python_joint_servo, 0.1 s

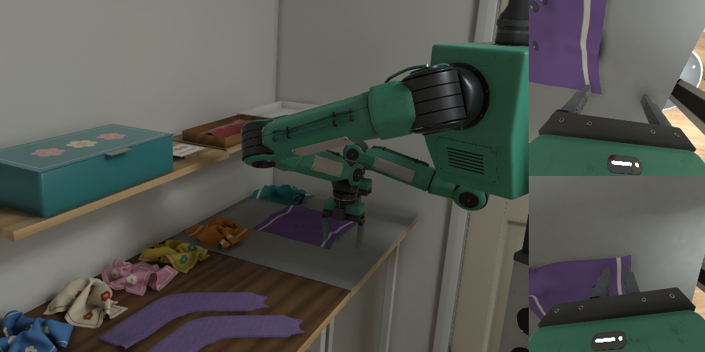R joints 26 11 -27 85 21 -104 -84, 592 -166 33, -1 -1 -100, -94 -34 1, 24. L joints 69 21 -108 100 65 -70 17, 460 30 32, -1 0 -100, -94 -33 1, 94. Torso joints 738. Base. Camera -526 1200 689, 72 -63 -30, -65 -76 3
right.servo_j([0.455, 0.191, -0.467, 1.488, 0.365, -1.820, -1.463])
right.gripper.move(0.024)
left.servo_j([1.212, 0.359, -1.894, 1.748, 1.141, -1.213, 0.292])
left.gripper.move(0.094)
torso.move(0.738)
base.move(0.000, 0.000, 0.000)

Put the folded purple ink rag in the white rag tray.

right.servo_j([0.476, 0.162, -0.464, 1.454, 0.346, -1.819, -1.468])
right.gripper.move(0.032)
left.servo_j([1.222, 0.350, -1.877, 1.684, 1.179, -1.207, 0.227])
left.gripper.move(0.086)
